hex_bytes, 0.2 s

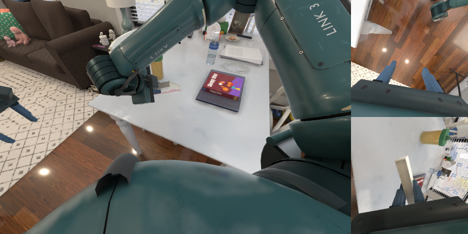R -67 279 362, 31 66 68, -12 -68 72, 18. L -475 317 212, 1 100 -1, -14 0 -99, 68. Camera 472, 0 78 63, 100 0 0

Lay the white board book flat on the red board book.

78E83286C81D8036F3FFF80080080080080080061D
